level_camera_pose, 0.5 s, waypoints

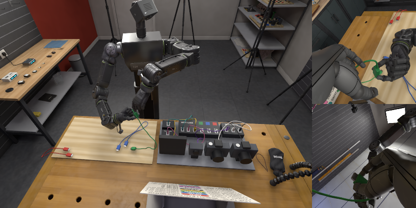R -132 676 643, 62 -49 -61, 62 -16 77, 7, tips 15 25 104, 15 52 105, 5 38 53, -8 36 47, -18 35 43. L -107 602 644, -3 96 29, 65 -20 74, 30, tips 12 -10 105, 12 -69 106, 6 -37 62, -8 -34 56, -18 -33 50. Base. Camera 925, -2 68 74, 100 4 0
R467669411562451439562484577007t500500500i500500500m500500500r500500500l500500500 L473650411497596529565480574030t500500500i500500500m500500500r500500500l500500500 B500500500

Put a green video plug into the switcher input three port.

R467669411562451439562484576000t502519494i501482493 L470658410497596529565480574030m500500499r499500499
